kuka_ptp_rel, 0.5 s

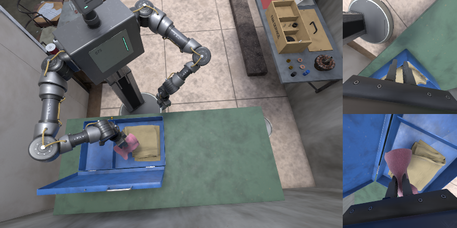R joints 91 40 -118 124 -64 -29 79, 452 -269 262, 25 0 -97, -97 -1 -25, 12. L joints 75 20 -118 113 -48 -27 80, 375 82 161, 3 -25 -97, 100 -4 4, 16. Torso joints 940. Base. Camera 798 -146 1333, -27 20 -94, 65 76 -3

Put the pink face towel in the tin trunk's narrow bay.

R: PTP_REL {A1 0.01, A2 -0.12, A3 0.01, A4 -0.05, A5 -0.05, A6 0.04, A7 0.09}
R: GRIP(6.7)
L: PTP_REL {A1 -0.01, A2 0.09, A3 -0.01, A4 -0.03, A5 0.07, A6 0.05, A7 -0.13}
SET_base({forward -18.4, left 2.7, turn_left -16.92})
